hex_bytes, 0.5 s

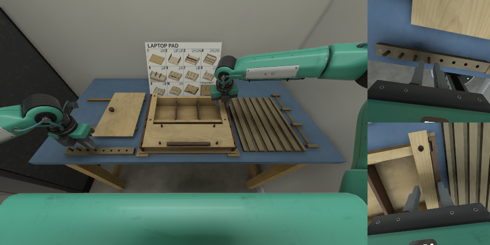R 195 436 451, 19 98 10, 98 -19 -1, 39. L -388 454 237, 0 100 0, 100 0 0, 21. Base. Head 0 52. Camera 505, 0 79 62, 100 0 0

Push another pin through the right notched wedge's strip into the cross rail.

81E8406D8800800800AD280C80A8E6800800800CFC800800800800800
